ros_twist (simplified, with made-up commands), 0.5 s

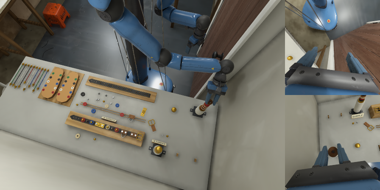R 589 38 1054, 37 -43 -82, -76 -65 0, 32. L 237 238 1025, 0 0 -100, 0 100 0, 94. Base. Camera 607 -420 1953, -30 18 -94, 59 80 -4

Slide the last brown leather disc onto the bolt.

right_twist: {linear: {x: -0.001, y: -0.001, z: -0.056}, angular: {x: 0.00, y: 0.00, z: 0.00}}
right_gripper: {position: 0.023}
left_twist: {linear: {x: 0.000, y: 0.000, z: 0.000}, angular: {x: 0.00, y: 0.00, z: 0.00}}
left_gripper: {position: 0.094}
cmd_vel: {linear: {x: 0.000, y: 0.000}, angular: {z: 0.000}}
